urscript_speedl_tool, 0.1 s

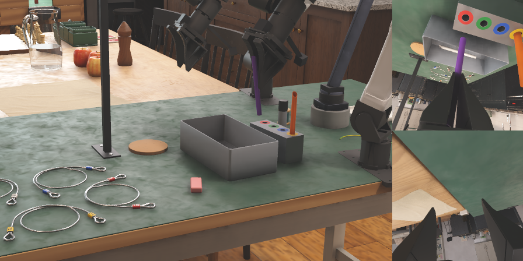R -25 397 1819, -58 78 -25, 32 -6 -95, 75. L 148 348 1417, -52 79 -33, 58 4 -81, 10. Camera 505, 1 31 95, 100 -2 0

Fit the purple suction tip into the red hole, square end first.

speedl(in_tool([0.000, 0.000, 0.000, 0.00, 0.00, 0.00]), a=5) # right
rq_move(0) # right
speedl(in_tool([0.079, -0.020, -0.024, 0.13, -0.26, 0.62]), a=5) # left
rq_move(237) # left
